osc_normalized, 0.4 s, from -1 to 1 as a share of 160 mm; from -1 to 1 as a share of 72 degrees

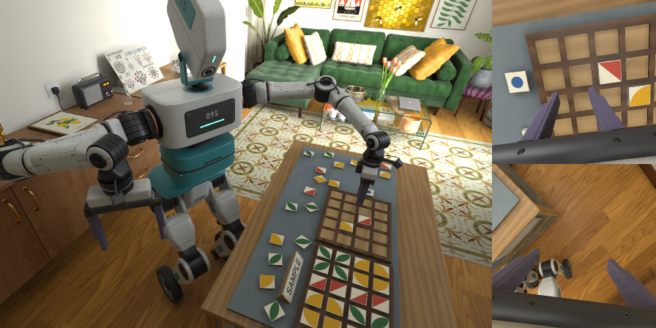R 350 -390 240, 0 0 -100, -42 -91 0, 128. L 551 407 67, 1 0 -100, 46 -89 0, 55. Base. Camera 905 -510 818, -62 55 -57, 65 76 2

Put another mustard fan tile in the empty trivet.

[0.000, 0.000, 0.000, 0.000, 0.000, 0.000, -1.00, -0.494, 0.439, -0.004, 0.000, 0.000, 0.000, 0.14, 0.000, 0.000, 0.000]
